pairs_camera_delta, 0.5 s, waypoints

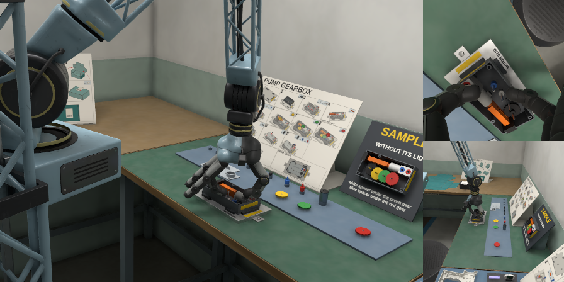R 63 145 1272, -6 94 33, -100 -7 0, 41, tips 0 -33 159, 30 123 159, 0 31 160, -30 125 157. Camera 579, 5 -95 -32

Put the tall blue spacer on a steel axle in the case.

position x=+0 y=-5 z=-2 rotation rx=+0.0 ry=+0.0 rz=+0.1 grip=-4 thumb thumb_x=+0 thumb_y=+3 thumb_z=+0 index index_x=+0 index_y=+2 index_z=-2 middle middle_x=+0 middle_y=-1 middle_z=+2 ring ring_x=+0 ring_y=-1 ring_z=+1
